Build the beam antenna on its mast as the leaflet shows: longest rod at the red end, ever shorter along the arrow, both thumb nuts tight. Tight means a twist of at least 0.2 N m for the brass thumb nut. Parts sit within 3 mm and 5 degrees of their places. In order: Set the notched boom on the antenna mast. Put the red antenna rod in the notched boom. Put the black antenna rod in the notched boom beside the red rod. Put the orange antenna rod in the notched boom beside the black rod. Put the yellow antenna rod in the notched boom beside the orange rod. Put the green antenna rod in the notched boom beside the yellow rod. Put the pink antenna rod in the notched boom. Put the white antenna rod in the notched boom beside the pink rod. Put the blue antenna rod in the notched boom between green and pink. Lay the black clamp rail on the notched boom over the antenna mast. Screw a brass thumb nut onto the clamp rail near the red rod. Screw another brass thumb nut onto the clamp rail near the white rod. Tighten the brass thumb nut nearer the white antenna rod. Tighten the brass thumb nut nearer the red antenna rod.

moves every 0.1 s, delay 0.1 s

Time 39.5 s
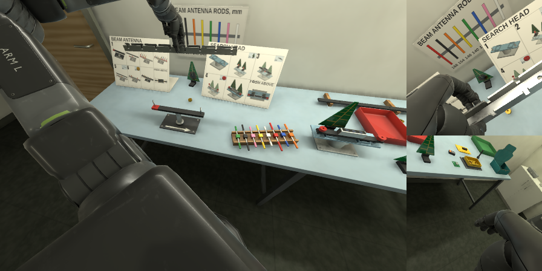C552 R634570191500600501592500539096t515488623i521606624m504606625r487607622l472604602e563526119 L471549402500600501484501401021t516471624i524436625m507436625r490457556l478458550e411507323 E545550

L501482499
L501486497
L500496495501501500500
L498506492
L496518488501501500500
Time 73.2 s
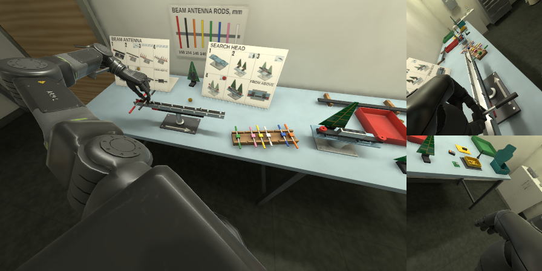C552 R634570191500600501592500539096t515488623i521606624m504606625r487607622l472604602e563526119 L426596387522597495406523524005t515467624i515440625m507455563r490458556l479459551e398540325 E545550

L501505500
L501506500
L502506500
L502506500
L501506500
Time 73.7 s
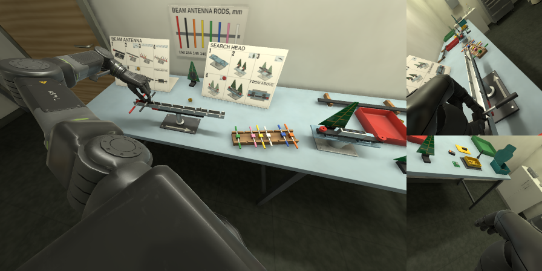C552 R634570191500600501592500539096t515488623i521606624m504606625r487607622l472604602e563526119 L426599387522597495405523522005t515467624i515440625m507455563r490458556l479459551e398541325 E545550

L501506500
L501505500
L501503501
hold
L501500500
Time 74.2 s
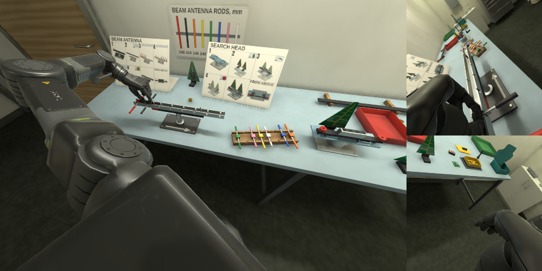C552 R634570191500600501592500539096t515488623i521606624m504606625r487607622l472604602e563526119 L426602387522597495405523522005t515467624i515440625m507455563r490458556l479459551e398541326 E545550

hold
L501499500
Lt502490497i502508497
Lt500498500i500501500
Lt500501500i500499500
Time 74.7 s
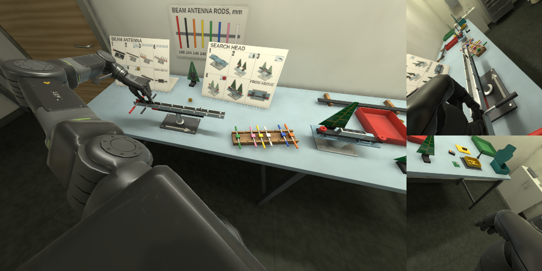C552 R634570191500600501592500539096t515488623i521606624m504606625r487607622l472604602e563526119 L426602387522597495405523522005t515467624i516439625m507455563r490458556l479459551e398541326 E545550

Lt500502500
L501496500t500502500i500499500
L499487501t500502500i500498500
L497476501t500504500i499495500m500501503r500501502l500501502
L498466501500499501500t500503500m500502504r500501504l500501503
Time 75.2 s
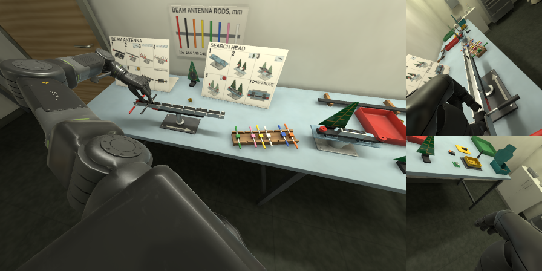C552 R634570191500600501592500539096t515488623i521606624m504606625r487607622l472604602e563526119 L426599387522597495405523523010t515471625i516437626m507455563r490458556l478459551e398541326 E545550

L505465500i500498500m500501507l501503504
L519470497500499501500m500500506r500501506l501501505
L532479494500499501500
L543488492500498501500m500501503r500500504l500500503
L549495490500498502500m499500502r500500502
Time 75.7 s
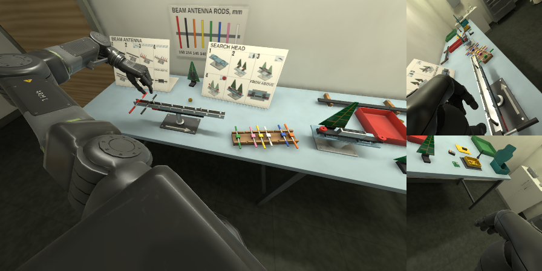C552 R634570191500600501592499538096t515488623i521606624m504606625r487607622l472604602e563526119 L432587386521598495405521521013t515473625i515433626m507456571r490460564l479461558e396537323 E545550

L556499488500498502500m499500502r500500502l500500502
L561499487501498502500
L563499487501497502500
L563499487500497502500
L564500487500497502500
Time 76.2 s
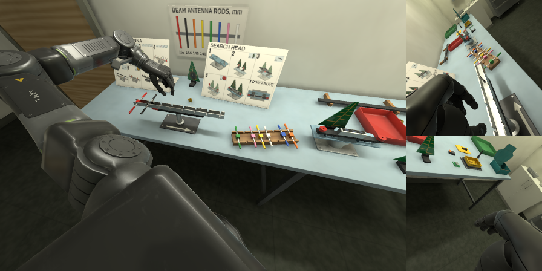C552 R634570191500600501592500539096t515488623i521606624m504606625r487607622l472604602e563526119 L459586380517599497403517517013t515473625i515433626m506457574r490460566l479461560e395535321 E545550

L564500487500498501500
L563500488501498501500
L563499487500497501500
L563499487500497502500
L563499487500497502500
